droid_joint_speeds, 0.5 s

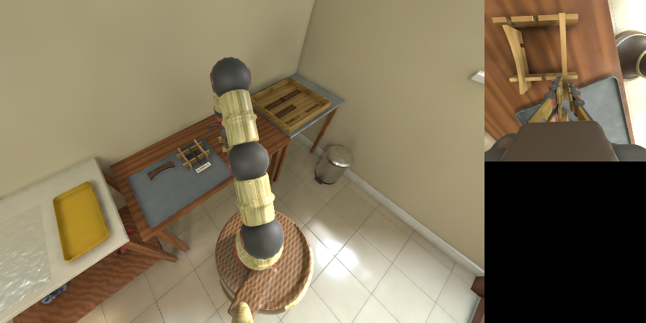R joints 41 47 -2 99 -1 36 87, 502 -416 102, -2 0 -100, -79 61 2, 9. Torso joints 234. Base. Camera 18 126 965, 32 -47 -82, -83 -56 0

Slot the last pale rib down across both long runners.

[0.00, 0.02, 0.02, -0.01, 0.00, -0.03, 0.00, 1.00, 0.000, 0.000, 0.000, 0.000]
